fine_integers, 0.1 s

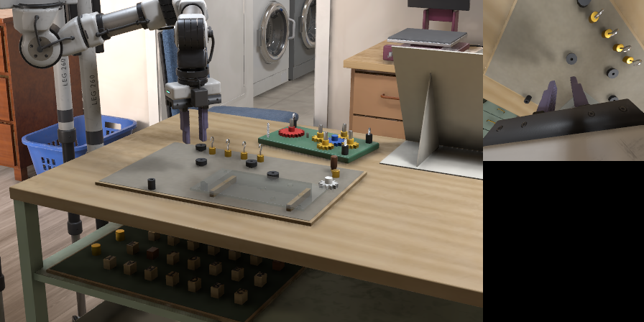R 739 184 89, 0 1 -100, 5 100 1, 28. Base. Camera 2261 -522 604, -83 45 -32, 48 88 -1
73909,18416,8899,-719,-31376,-94,2772,0,0,0

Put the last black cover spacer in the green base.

76600,12226,8899,1064,-31450,-85,2772,-18,19,0
